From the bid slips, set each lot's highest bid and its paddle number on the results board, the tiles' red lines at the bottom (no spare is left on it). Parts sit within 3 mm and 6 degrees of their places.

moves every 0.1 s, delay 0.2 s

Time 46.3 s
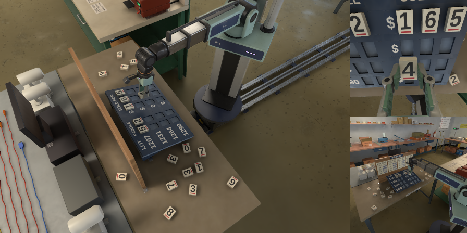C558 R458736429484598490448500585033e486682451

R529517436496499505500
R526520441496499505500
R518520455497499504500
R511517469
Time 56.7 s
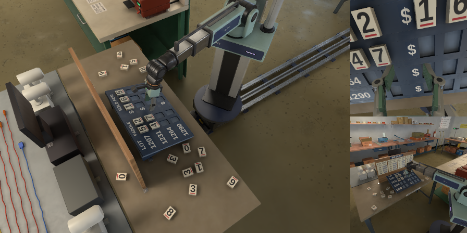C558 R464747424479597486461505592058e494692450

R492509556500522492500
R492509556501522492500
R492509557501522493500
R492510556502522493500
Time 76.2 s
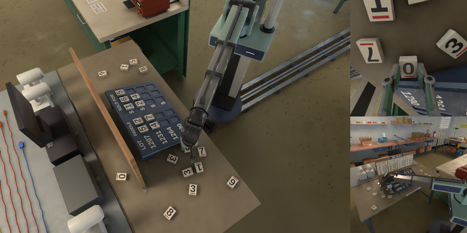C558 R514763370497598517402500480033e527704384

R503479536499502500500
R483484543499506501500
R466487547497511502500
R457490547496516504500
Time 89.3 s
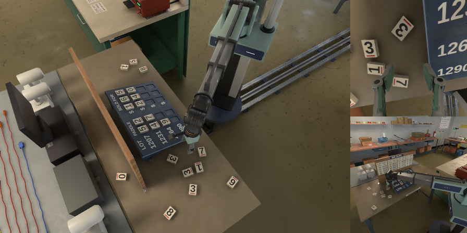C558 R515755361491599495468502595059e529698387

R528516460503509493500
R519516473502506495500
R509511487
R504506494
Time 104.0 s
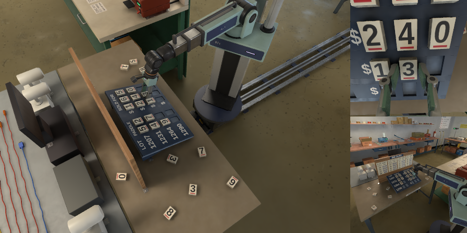C558 R457756447473595484447499585043e492701471

R502493502
R503487507
R501485521500500499500
R497487537501500497507
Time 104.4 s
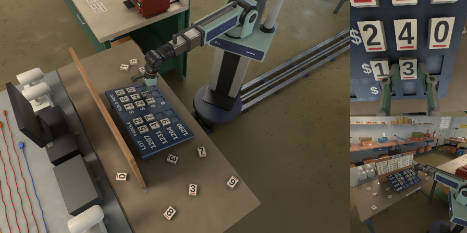C558 R457755447473595485447499585039e492700471

R493493554502502495500
R489498565503503493500
R487504570504504491500
R486507572505504490500
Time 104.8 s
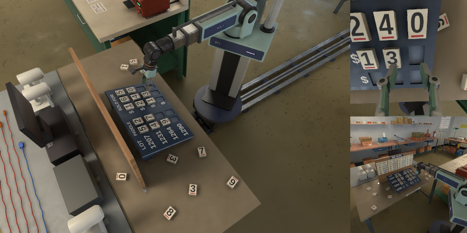C558 R456751460477596486448500586046e491696479

R485510572506504489500
R485511572507504489500
R486514569507505489500
R487516564506505490500
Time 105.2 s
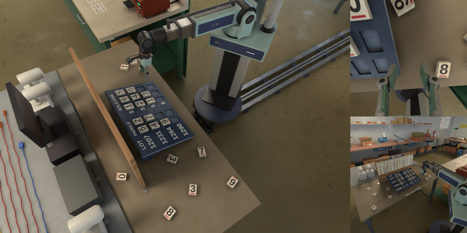C558 R451754484488599492452501588046e483697496

R490517549505504492500
R493516533504502494500
R497511517503501497500
R499506507
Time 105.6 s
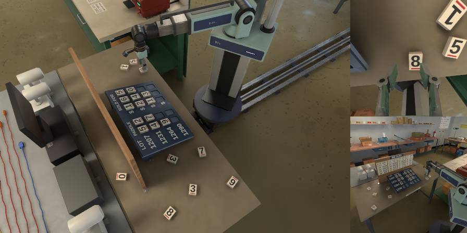C558 R447759504498600498457501590046e473700511

hold
hold
hold
R500510500
R500520500
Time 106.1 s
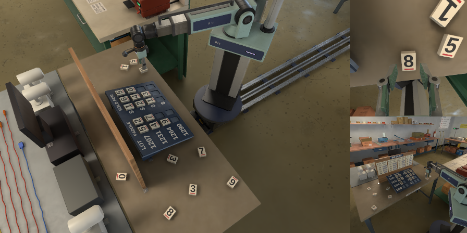C558 R447761507500600500457500590046e471702513

R500524500
R500521500
R500513500
hold
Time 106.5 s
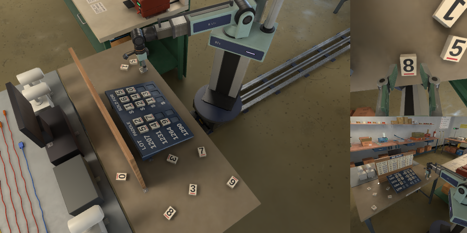C558 R447767507500600500457500590046e471706513

hold
R500501500500501500460
R500500500500501500460
R500500500500500500460
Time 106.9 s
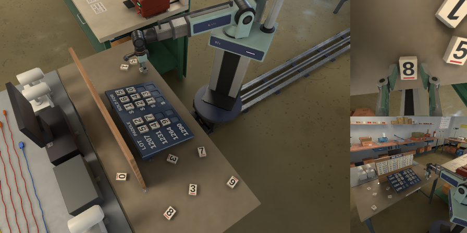C558 R447769507500600500457500590046e471709513

hold
R500500500500500500467
hold
R500499500
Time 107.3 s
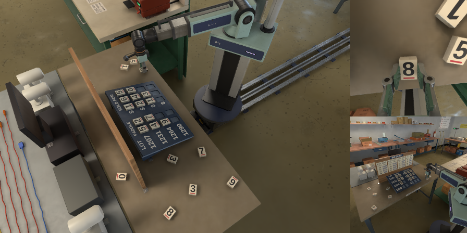C558 R447769507500600500458500591033e471709513

R500493499
R501485496
R502475482499499501500
R504470465498498503500
R506469448496497506500
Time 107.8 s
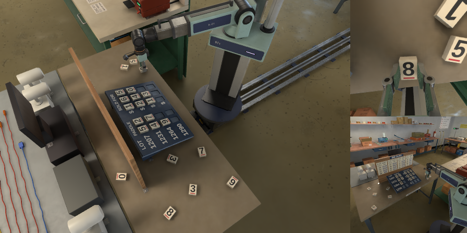C558 R447766506500600500458500591033e471708513

R507471438495496509500
R508475432493495512500
R508478429492495513500
R507482430492495513500
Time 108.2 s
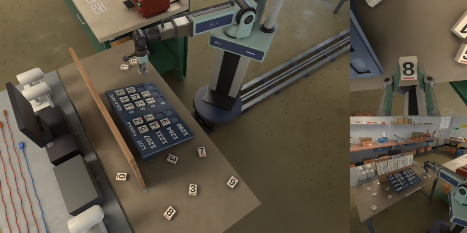C558 R449756489493600496454500589033e475700502

R506486434492495513500
R503494447494495511500
R501502463495496508500
R499504480
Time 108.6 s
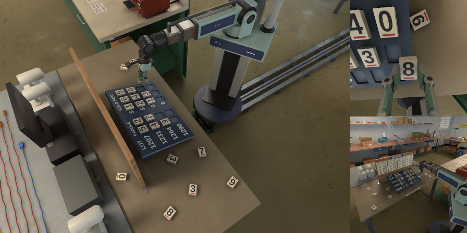C558 R451750466478597487449500586033e484695487

R499503492
hold
hold
hold
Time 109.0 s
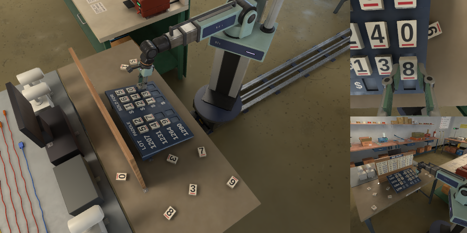C558 R451751459474595483447500585033e487697482

R499505499
R498509498501501500500
R497511498
R497510498
R498509499
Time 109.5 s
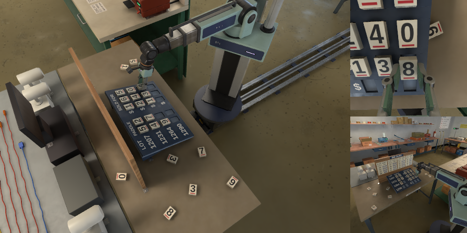C558 R450753459474595484447500585033e487698482

R498508499500500500510
R499505499500500500506
hold
hold
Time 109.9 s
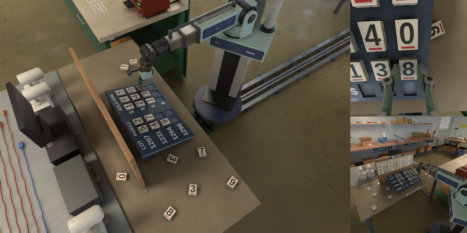C558 R449756459474595484448500585033e486700481

R500499500
R502493500
R506487499
R516483490500499500500
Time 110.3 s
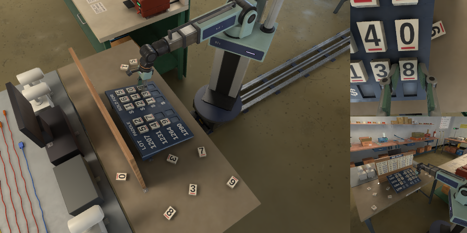C558 R449756458474595484448500585039e486701480

R527484478501499499507
R537488464501498499500
R543493454502498498500
R546498449502497498500
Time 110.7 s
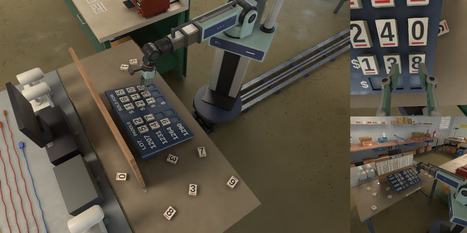C558 R457751452474595485447499585045e492696476

R547501447502497497500
R547503447503497497500
R546503447503497497500
R546503446503496497500
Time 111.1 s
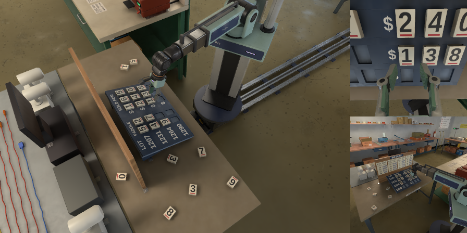C558 R472750435477596487444498583046e503695460

R546503446502496497500
R546503446502496497500
R547504446502497497500
R547503446502496497500
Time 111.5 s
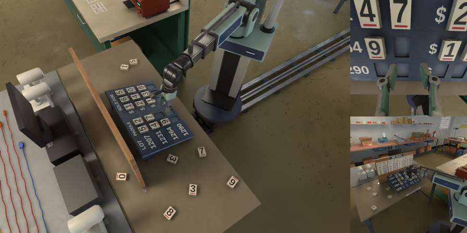C558 R485751419480597489441497581046e511696448

R547503446502496496500
R546503447502496496500
R546504447502497496500
R546504447502497497500
